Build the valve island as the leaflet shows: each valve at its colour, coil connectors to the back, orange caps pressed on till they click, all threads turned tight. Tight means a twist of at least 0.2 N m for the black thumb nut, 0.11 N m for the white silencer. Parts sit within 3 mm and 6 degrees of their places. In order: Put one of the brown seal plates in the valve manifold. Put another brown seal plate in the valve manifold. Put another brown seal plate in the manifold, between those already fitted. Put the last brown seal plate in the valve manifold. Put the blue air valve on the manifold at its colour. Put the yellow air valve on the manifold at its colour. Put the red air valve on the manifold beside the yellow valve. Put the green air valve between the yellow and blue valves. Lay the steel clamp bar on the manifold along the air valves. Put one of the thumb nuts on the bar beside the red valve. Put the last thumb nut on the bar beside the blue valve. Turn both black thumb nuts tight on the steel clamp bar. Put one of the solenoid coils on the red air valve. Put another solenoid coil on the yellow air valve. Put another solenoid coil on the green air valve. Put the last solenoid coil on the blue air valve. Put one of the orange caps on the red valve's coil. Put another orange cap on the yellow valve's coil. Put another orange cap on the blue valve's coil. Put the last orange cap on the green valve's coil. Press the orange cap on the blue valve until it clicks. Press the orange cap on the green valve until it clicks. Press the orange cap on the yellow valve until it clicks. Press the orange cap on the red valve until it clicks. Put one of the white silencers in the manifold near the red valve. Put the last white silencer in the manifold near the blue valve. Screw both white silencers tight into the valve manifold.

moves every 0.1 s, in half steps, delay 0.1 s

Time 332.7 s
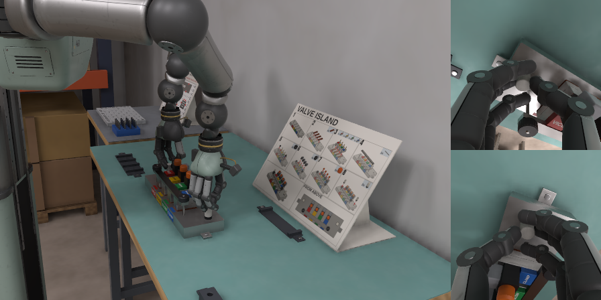C518 R490611488500600500429500430013t500486644i523501641m500516647r477499641e476499427 L459611557500600500572500431012t500512643i523502641m500482647r477501641e461503620

R494496496500620500500e494522491 L489496500500616500500m500520492
R494496496499618498500 L487496499499616503500t500482491
R492496497499620498500e499508496 L483496500499608503500t500484492i500499501m500518493r500498501
R492496497500620500500 L483496505501570502500t500486493m500517493r500496502
R493496499500618500500 L483496507501526502500t500488494i500498501r500493504
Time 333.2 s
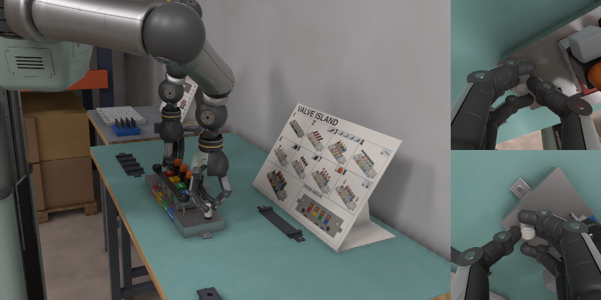C518 R490611488500600500406500534013t500486644i523500641m500517647r477499641e475504424 L459611556501600500481500402007t500510643i523502642m500485647r477505639e463498617

R493496499499620498500i500499500m500478491r500499500e495518493 Lt500489495i500498501m500516494r500491505
R493496499499622498500 Lt500491496i500497501m500515494
R494496500498620501500 Lr500490505
R496496501500620500500t500519491m500476491e499512503 Lt500492496i500498501m500514494
R499498503499618498500e504498509 Lt500493497r500490505
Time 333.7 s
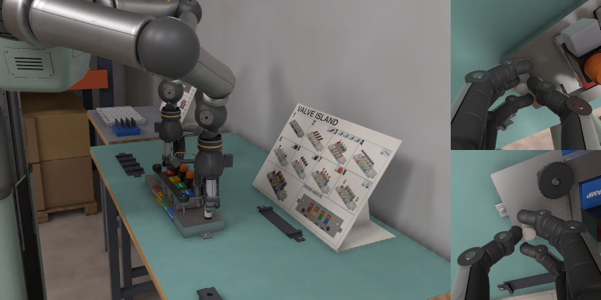C518 R489611487499600500490500600012t500488643i523500641m500518648r477498641e473510422 L459611555501600500476500403008t500510643i523499643m500485647r477504639e463497616

R503498503499612496500t500516492i500501500e506490509 Li500499501r500490505
R507498501499572496500t500514493i500501501m500479492r500501501 Lt500491496i500499501m500509497r500492505
R512498497499526498500t500513494 Lt500491496
R512498497499506498500t500512495i500501501r500501501 Lt500492496i500499500r500492504
Ri500501501m500481493 Lr500492504
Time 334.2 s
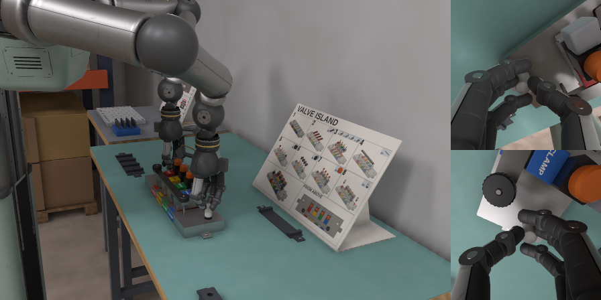C518 R488611488499600501551500586010t500489643i523501642m500517648r477498642e473509422 L459611555501600499476500403009t500511644i523498644m500484648r477503641e463497616

Rt500511495i500502501 Lt500493496i500499500m500509496
R511498496t500508496i500501500m500486495 Lt500495498m500507498r500494503
Rt500503499m500495499 Lt500498499m500502499r500498501
R511498496499500496500t500500499i500499500m500501500 Lt500499500m500499500r500501500
R509498496499498498500t500500499i500500499r500501500 L486500508501498502500t500500499r500501499
Rt500501500i500501500 Lt500499499i500499500r500500499
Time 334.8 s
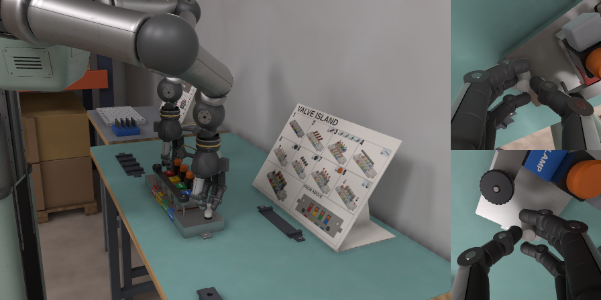C518 R489611488500600500551500586015t500486644i523502643m500519648r477499642e473509422 L458611556501600500476500403014t500514645i523497644m500482648r477501642e463497617

R504498499499498498500t500501499i500502500m500500499r500502500 Lt500499499i500498500m500499500r500498500
R503498501499496498500t500499499i500504500m500502499r500504500 L498500505503498501500t500501499i500496500m500498499r500496500
R501498502499492498500t500494500i500511502m500505499r500512502 L497500503502492499500t500505499i500490501m500494499r500488502
R498498501500482500500t500490500i500515503m500506499r500517503 L497500503500482500500t500509500i500486502m500494499r500483504
R496498501500452500500t500489501i500514503m500502499r500516504 L497500503500452500500t500510500i500487502m500497499r500484504
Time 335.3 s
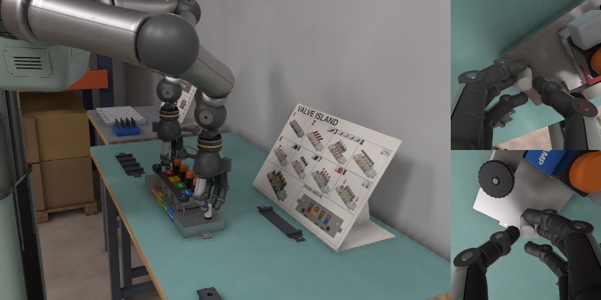C518 R490611488500600500547500588022t500482644i523509643m500522647r477506643e474509422 L457611556500600500481500402022t500518644i523490644m500478647r477494642e463497617

R498498501500428500500t500495501m500499500r500511503e506484509 L498498501500428500500t500505501m500501500r500488504e498508505
R498498501500446500500t500499501i500505502m500498500r500506502 L497498499500446500500t500501501r500493502
R498498501500480500500i500503501r500503501 Lm500502500
Rr500502500 Li500498501
R497498499t500501500m500499500 Lt500499500
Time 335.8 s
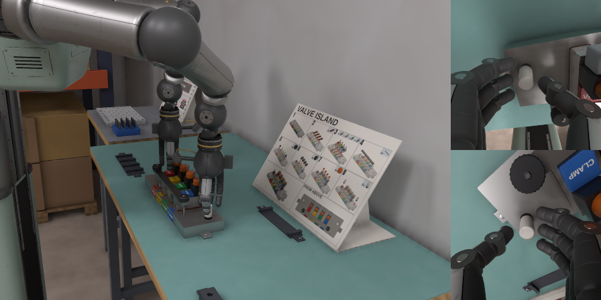C518 R490611488500600500511500599029t500476645i523521646m500522647r477521647e474506423 L457611557500600500519500402028t500524645i523479646m500478647r477479646e462499618

Rt500502500i500499500m500498500r500498500 Lt500498500i500501500m500502500r500501500
R498498501t500505500i500495500m500494500r500495500 Lt500495500i500505500m500505500r500504500
R499498503 Lt500494500m500505500
Rt500505500i500495500m500494500r500495500 Lt500494500i500505500m500505500r500504500
R498498501500506500500t500505500i500495500m500494500r500495500 L498498501500506500500t500494500i500505500m500505500r500504500
R497498499500538500500t500505500i500495500m500499499r500495500 L498498501500538500500t500495500i500505500m500505500r500504500
